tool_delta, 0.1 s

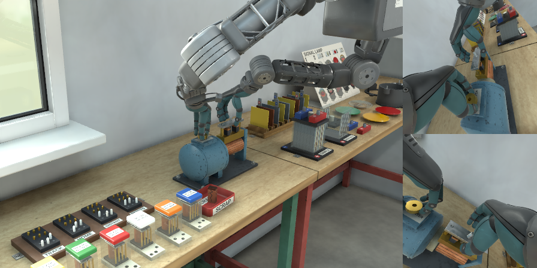R 104 530 1513, -4 100 0, -73 -3 68, 46, tips 15 16 125, 21 77 125, 4 78 125, -12 78 122. L 15 545 1409, 1 100 0, -20 0 -98, 22, tips 15 -28 124, 22 -65 126, 4 -65 125, -12 -59 122. Base. Camera 707, 1 36 93, 100 -2 0

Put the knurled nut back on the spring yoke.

R499502475500500499501t500500500i500500500m500500500r500500500 L500500500500500500485t501489497i499508498m500505498r500500500 B500500500
